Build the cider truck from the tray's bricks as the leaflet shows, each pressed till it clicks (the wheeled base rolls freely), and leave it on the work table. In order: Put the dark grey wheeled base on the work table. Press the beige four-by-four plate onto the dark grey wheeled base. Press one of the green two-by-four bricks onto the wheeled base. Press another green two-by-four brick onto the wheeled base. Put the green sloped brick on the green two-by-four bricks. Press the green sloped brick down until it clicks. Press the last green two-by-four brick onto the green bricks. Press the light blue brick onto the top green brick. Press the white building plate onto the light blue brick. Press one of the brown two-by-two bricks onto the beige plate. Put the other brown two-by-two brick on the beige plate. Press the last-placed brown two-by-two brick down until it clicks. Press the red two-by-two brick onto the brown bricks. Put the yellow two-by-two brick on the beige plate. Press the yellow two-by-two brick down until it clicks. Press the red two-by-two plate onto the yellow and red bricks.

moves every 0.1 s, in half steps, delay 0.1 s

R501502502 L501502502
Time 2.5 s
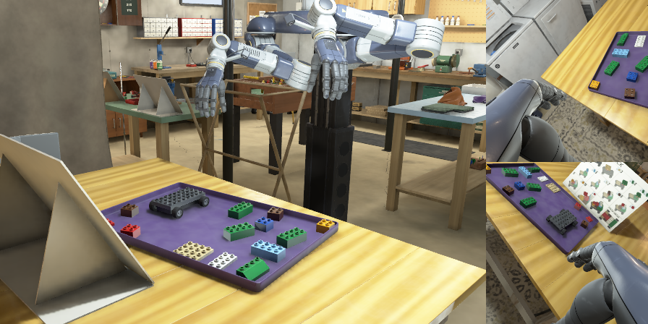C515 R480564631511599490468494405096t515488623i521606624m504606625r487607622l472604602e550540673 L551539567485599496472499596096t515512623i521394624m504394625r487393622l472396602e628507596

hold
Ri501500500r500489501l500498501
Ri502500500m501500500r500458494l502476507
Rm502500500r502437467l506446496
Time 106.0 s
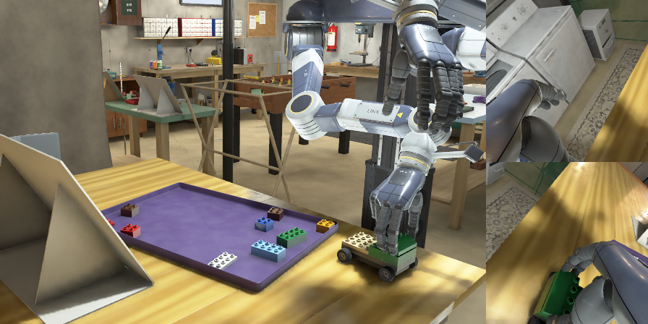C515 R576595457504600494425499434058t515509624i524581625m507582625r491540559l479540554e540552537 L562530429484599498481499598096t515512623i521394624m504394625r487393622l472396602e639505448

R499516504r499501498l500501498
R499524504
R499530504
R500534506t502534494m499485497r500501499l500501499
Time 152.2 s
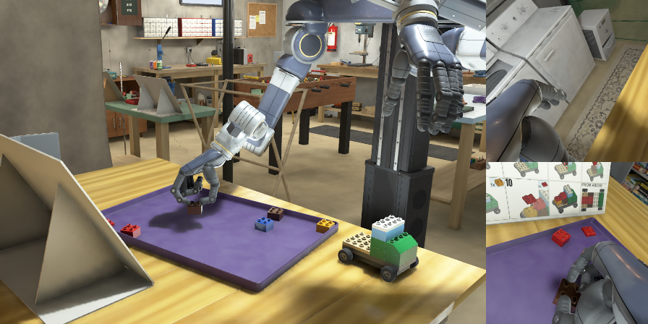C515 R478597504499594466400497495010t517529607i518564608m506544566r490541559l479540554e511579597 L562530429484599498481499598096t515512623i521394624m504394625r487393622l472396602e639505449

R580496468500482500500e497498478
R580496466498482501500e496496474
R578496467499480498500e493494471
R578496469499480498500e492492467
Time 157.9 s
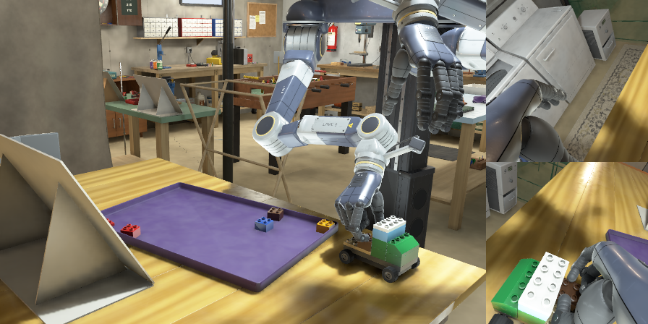C515 R564599466520594473426496433010t518530605i518565607m506545563r490543557l478542552e522567555 L562530429484599497481499598096t515512623i521394624m504394625r487393622l472396602e639505448

R499516504501500504500e496496495
R497506505499500504500e494494495
R499504504
hold
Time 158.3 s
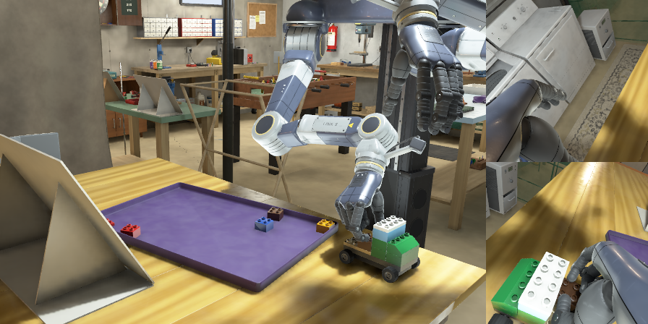C515 R564599466519594472426495433010t518530606i517565608m506545563r489543556l478542551e521567555 L562530428484599498481499598096t515512623i521394624m504394625r487393622l472396602e639505448

hold
R499502504t500510496i502489495
R499500503t500503499i501496499
Rt500499500i500501500
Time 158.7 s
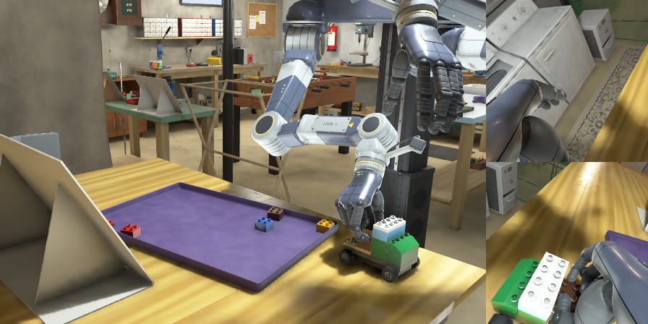C515 R564599466519594473426495433010t518530606i517565608m506545563r489543556l478542551e521567555 L562530429484599498481499598096t515512623i521394624m504394625r487393622l472396602e639505448

R501496502t500497501i500502500
R499480503
R499464504t500498500i500502500m500499502r500499502l500499501
R494466513498498501500m500499505r500498503l501499504
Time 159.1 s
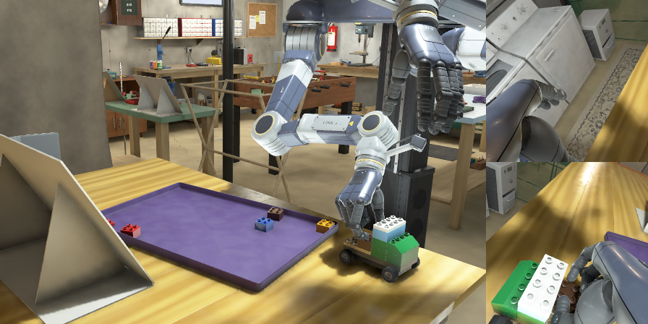C515 R564595466518594472426495433013t518528607i517566608m506545563r489543556l478542551e521566554 L562530429484599498481499598096t515512623i521394624m504394625r487393622l472396602e639505448

R486478523500496500500t499500499i500500499m500500506r500498507l501497504
R470494543500492500500t499500500m500500506r500500504l501499505
R455506563500486500500m500500506r500500503e457526564
R445510576502482499500m500499505r500500502l500500503e454532586
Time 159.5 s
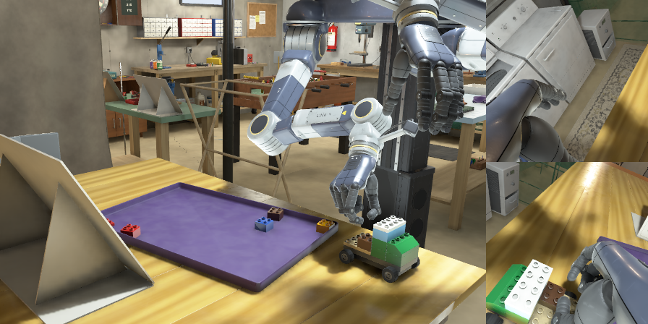C515 R559591472520594473429495430013t518527606i517567608m506544570r490541562l478539556e514570563 L562530428484599498481499598096t515512623i521394624m504394625r487393622l472396602e639505448

R439512585501480497500l501499502e464536606
R437512587501480497500r500500502l500500502e477536619
R439512586502482499500r500500502l501500502e503536623
R445512578502484499500e521530613
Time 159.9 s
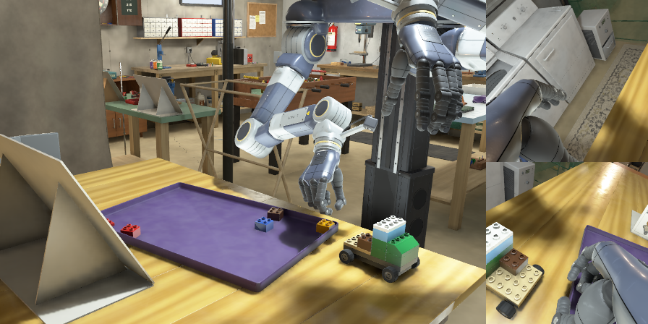C515 R546593491525594477440496420013t517527606i517567608m506543574r490541564l478539559e511579590 L562530429484599498481499598096t515512623i521394624m504394625r487393622l472396602e639505449

R450510568502484499500r500499501e515514594
R447508565502484499500e474486582
R441512573502484499500e442462588
R437514579504484499500e440450597
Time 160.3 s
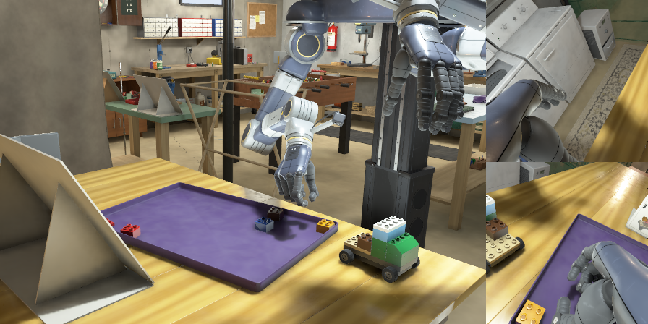C515 R535594505528594480451496413013t517527606i517567608m506543574r490540566l479539560e508577612 L562530429484599498481499598096t515512623i521394624m504394625r487393622l472396602e639505449

R443514577504486499500e451446591
R455516565502488499500e464450577
R472522545502490499500e478462551
R483524524
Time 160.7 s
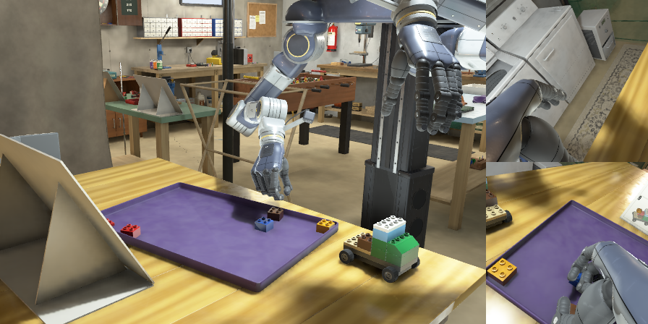C515 R524598520530594484460497408013t517527606i517567608m506543574r490540566l479539560e501567629 L562530429484599498481499598096t515512623i521394624m504394625r487393622l472396602e639505449

R491516511
hold
hold
hold
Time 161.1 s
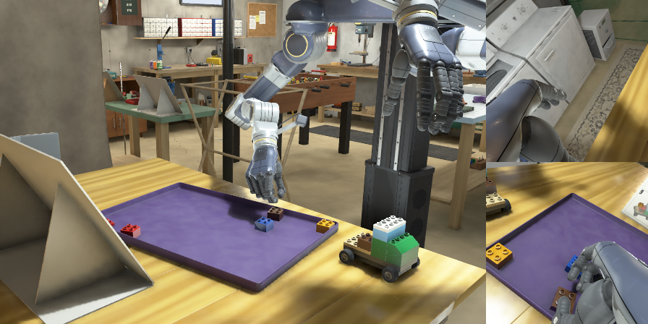C515 R523600522531594486462498408013t517527606i517567608m506543574r490540566l479539560e501566631 L562530429484599498481499598096t515512623i521394624m504394625r487393622l472396602e639505449

R501514502499498498500
R501524502
R501528502
R501528502
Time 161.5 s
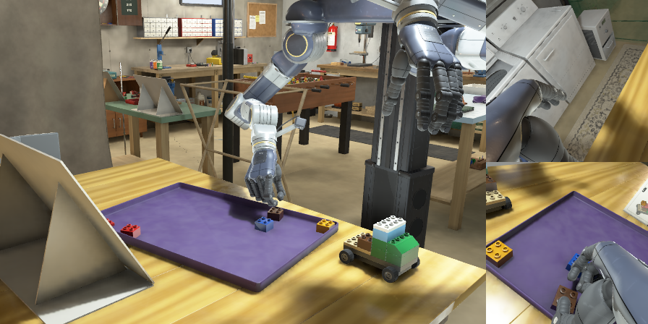C515 R523603522532594486463499407013t517527606i517567608m506543574r490540566l479539560e501566631 L562530429484599498481499598096t515512623i521394624m504394625r487393622l472396602e639505449

R501524502
R501518504
R501512502
R501506502
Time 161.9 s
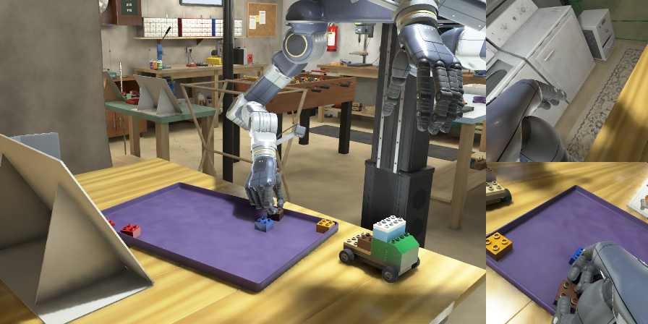C515 R523607522532594486462498407013t518527606i517567608m506543574r490540566l479539560e502566632 L562530429484599498481499598096t515512623i521394624m504394625r487393622l472396602e639505449

hold
hold
Rt500502501i501495500
Rt499500500i500495500
Rt500501500i500499500
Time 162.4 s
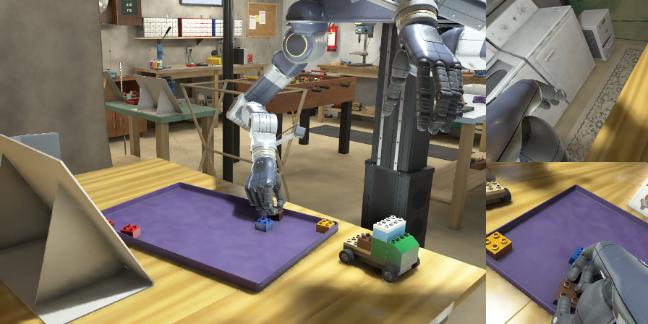C515 R522607522532594486462498407011t518528606i518564608m506543574r490540566l479539560e502566631 L562530429484599498481499598096t515512623i521394624m504394625r487393622l472396602e639505448

Rt500503499i500499499m500500499r500500499l500500499
R501498504t500504499m500500497r500500497l500500497
R501484504t500505499i500497499
R504470499i501496499m500500497r500500497l501500497
R509466495500502500500i501497499m500500497r500500497l501501497
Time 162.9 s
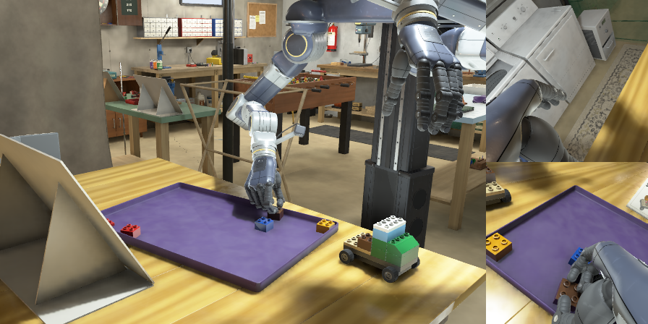C515 R522605522531594486462498407010t518529606i518565608m506543571r490540563l479539557e501566631 L562530429484599498481499598096t515512623i521394624m504394625r487393622l472396602e639505449

R520470483500506500500t500503499m500500497
R536480468500508500500i500497499m500500497r500501498
R547486456500512500500l500501499
R554488445500514500500
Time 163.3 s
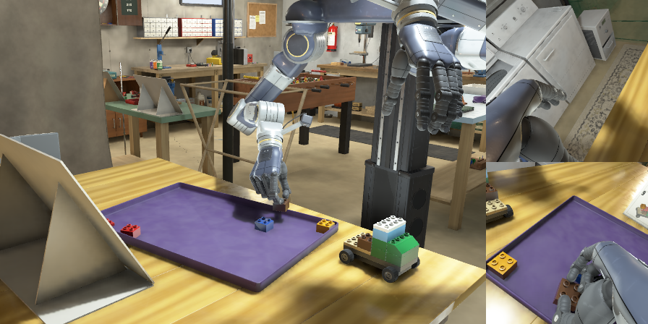C515 R528599516531594484458499409010t518529606i518565608m506544568r490541560l479540555e506574621 L562530429484599498481499598096t515512623i521394624m504394625r487393622l472396602e639505449

R556488444500514500500
R554488451498514501500
R549492457498514501500
R547492458500514500500e499502418
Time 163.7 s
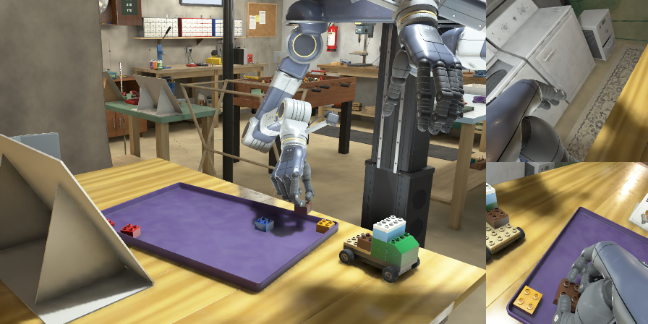C515 R540595504529594481448499414010t518529606i517565608m506544567r490541560l479541554e517582604 L562530428484599498481499598096t515512623i521394624m504394625r487393622l472396602e639505448

R551490455500514500500e470484405
R553486448498514501500t500504499i501496498m500501499r500501499l500500499e475476395
R558486444498514501500m500501498r500501498e489472392
R561486443498514501500t500505498i501495497m500500497r500501498l500501498e501468391
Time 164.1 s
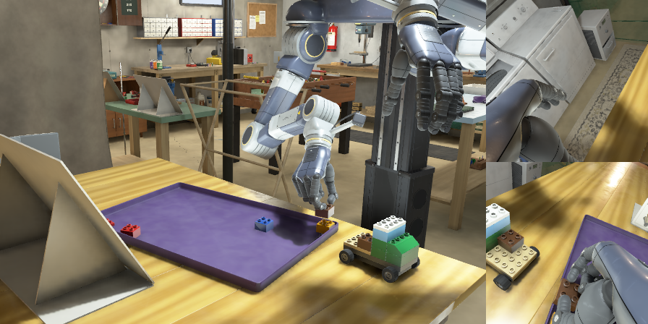C515 R550593492527594479439500421010t517529606i518565608m506544567r490542559l478541554e513578582 L562530429484599498481499598096t515512623i521394624m504394625r487393622l472396602e639505448

R564486444498514501500t501506498i501494498m500500497r500501498e514464393
R562488445498514501500m500501498r500501498l500501498e525462402
R559490448497514499500e533462412
R547502458497512499500t501507497i501494497
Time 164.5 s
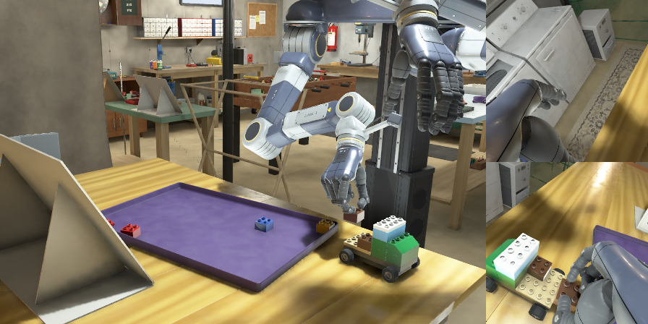C515 R563590479524594475430499428010t517529607i518564608m506545563r490543557l478542551e518570561 L562530429484599498481499598096t515512623i521394624m504394625r487393622l472396602e639505448

R533518471498508501500
R519526486498504501500t501506497i501495497m500500499
R508526498t500504498i500497498
R501520504t500503499i500498499m500499501r500500501l501499501
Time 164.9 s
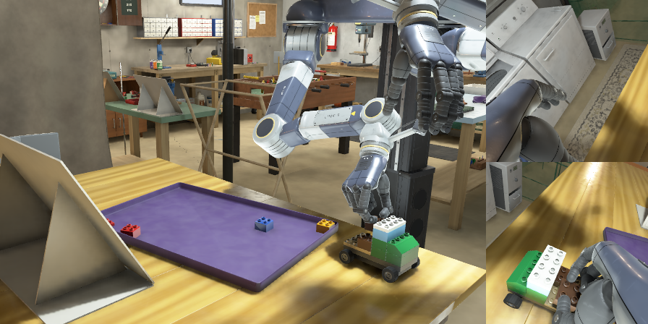C515 R570593473523594473427499432011t518529607i518564608m506545563r490543556l478542551e522569557 L562530429484599498481499598096t515512623i521394624m504394625r487393622l472396602e639505448

Rm500499503r500499502l501499502
hold
Rm500500502
hold
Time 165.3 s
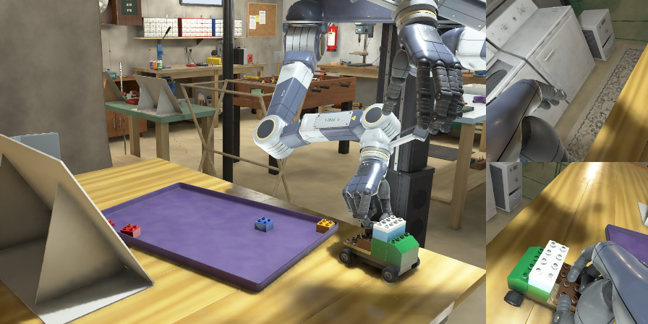C515 R570595473523594473427498432010t518529607i518565608m506544565r490542558l479541553e522570558 L562530429484599498481499598096t515512623i521394624m504394625r487393622l472396602e639505448

R503504497500502500500
R506506492
R506506492503500501500
R503506495
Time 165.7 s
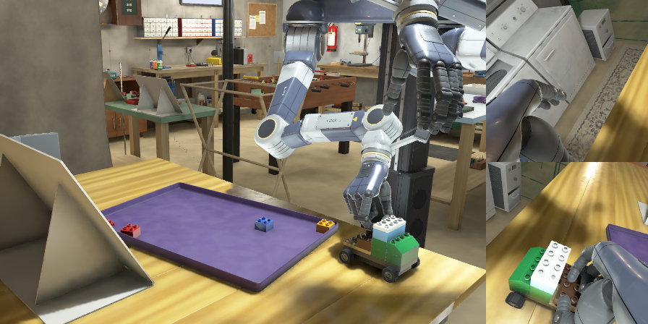C515 R570596471523594473426499433010t518529607i518565608m506544566r490542558l479541553e524569556 L562530429484599498481499598096t515512623i521394624m504394625r487393622l472396602e639505448

R499506498
R501506502
R499508504
R499510504
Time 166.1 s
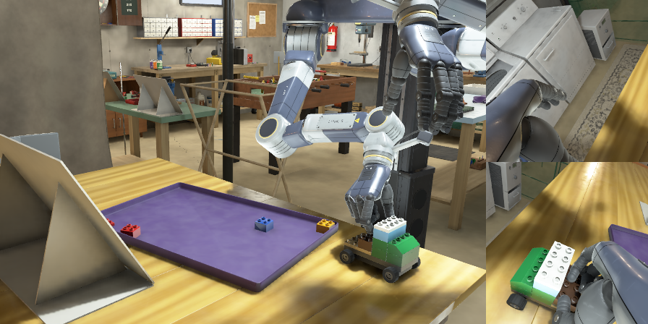C515 R570597470522594474426499432010t518529607i518565608m506544566r490542558l479541553e524569556 L562530429484599498481499598096t515512623i521394624m504394625r487393622l472396602e639505448

R499508504
Rt500504498i500497499m500500501r500500501l500500501
R501504502i501496499
Rt500505498m500500499r500500499l501500500
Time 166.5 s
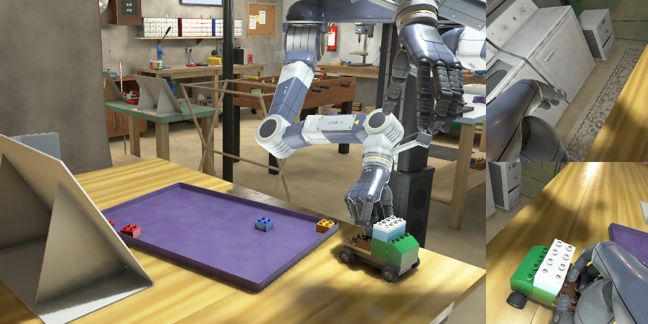C515 R570598471522594474426499432010t518529606i518565608m506544566r490542559l478541553e524569556 L562530429484599498481499598096t515512623i521394624m504394625r487393622l472396602e639505448

Rt500506498i501495499m500500498l500500499
Ri501494498m500500497r500501498l500501498
Rt500507497r499501498
hold
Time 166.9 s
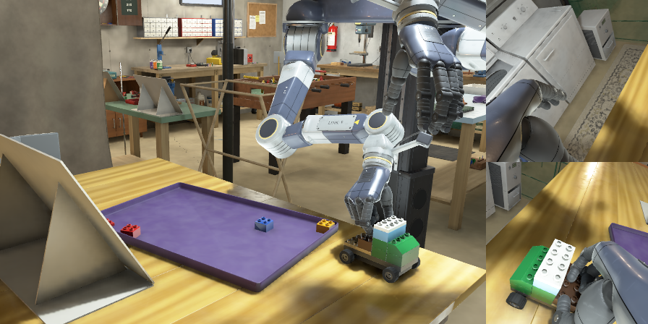C515 R570598470522594474426499433010t518529606i518564608m506544564r490543557l478542552e524569556 L562530429484599498481499598096t515512623i521394624m504394625r487393622l472396602e639505448

Rt500503499i500497499r500499500
R501502504t500499500i500501500m500500501r501499501l500499501
R501500504t500498500i500502500
R501498502t500496500i500503500
R501492502i500503500m500500501r500500501l500500501
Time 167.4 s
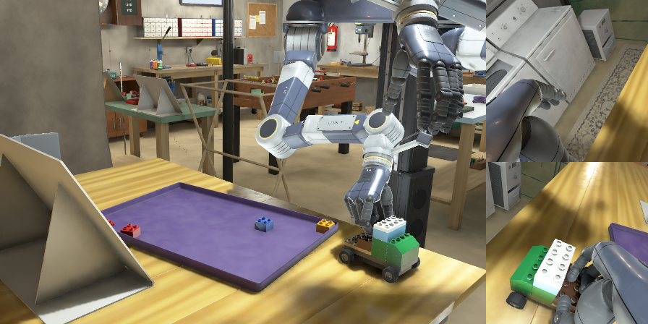C515 R570598471522594474426499432012t518528606i518566608m506544564r491542558l478541552e524569556 L562530429484599498481499598096t515512623i521394624m504394625r487393622l472396602e639505448

R499488504503500503500m500499505r500499504l501498503
R497490505508500506500m500500506l501498503
R497496503513500506500t499500500i499500500m500500506r499500504l501498503
R496498501515500508500m500500505r499501503l500500502
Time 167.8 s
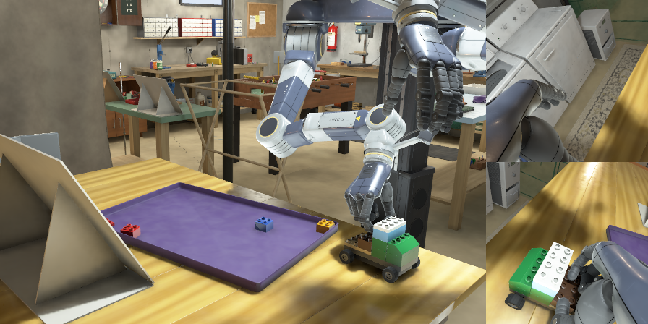C515 R570596471520596478426500432015t518525606i518568608m506544570r491541561l479539555e525567553 L562530429484599498481499598096t515512623i521394624m504394625r487393622l472396602e639505448

R497500503513500506500r500500502l500500502
R499500503508500504500m500500502r500500502
Rm500500501l500500502
Rr500500502
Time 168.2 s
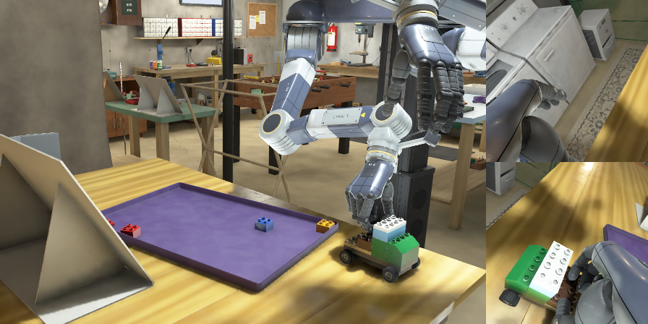C515 R569595471516598486426502433015t517526606i517568608m506544574r490541564l478539558e526564550 L562530429484599498481499598096t515512623i521394624m504394625r487393622l472396602e639505448

Rr500499501
Rt500502500i500498500r500499501l501500501
Rt501505500i501495500
hold
Ri500495500
